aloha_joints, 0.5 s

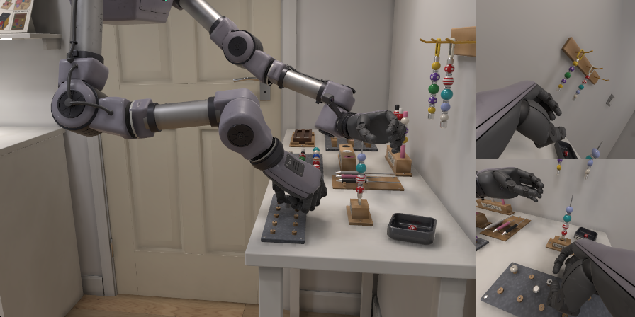R joints -5 21 101 41 -59 11, 453 -302 24, -5 44 -90, 100 -4 -7, 4, tips 15 32 108, 22 60 109, 5 43 75, -11 40 66, -27 38 60. L joints 42 -17 27 100 -43 -51, 619 -186 142, 0 -98 -19, -95 6 -29, 21, tips 15 -29 125, 22 -65 126, 5 -65 125, -12 -65 122, -32 -65 109. Torso joints 620. Base. Camera 481 -1140 338, -17 95 -25, 99 17 -2
[0.731, -0.305, 0.471, 1.751, -0.753, -0.889, 0.22, 0.015, -0.029, 0.125, 0.022, -0.065, 0.126, 0.005, -0.065, 0.125, -0.012, -0.065, 0.122, -0.032, -0.065, 0.109, -0.091, 0.374, 1.765, 0.711, -1.032, 0.198, 0.04, 0.015, 0.032, 0.108, 0.022, 0.060, 0.109, 0.005, 0.043, 0.075, -0.011, 0.040, 0.066, -0.027, 0.038, 0.060, 0.620, 0.000, 0.000, 0.000]

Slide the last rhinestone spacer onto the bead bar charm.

[0.731, -0.305, 0.471, 1.751, -0.753, -0.889, 0.21, 0.015, -0.030, 0.124, 0.022, -0.065, 0.125, 0.005, -0.065, 0.125, -0.013, -0.065, 0.122, -0.032, -0.065, 0.109, -0.090, 0.340, 1.739, 0.688, -1.017, 0.173, 0.04, 0.015, 0.032, 0.108, 0.022, 0.060, 0.109, 0.005, 0.043, 0.075, -0.011, 0.040, 0.066, -0.027, 0.038, 0.061, 0.620, 0.000, 0.000, 0.000]
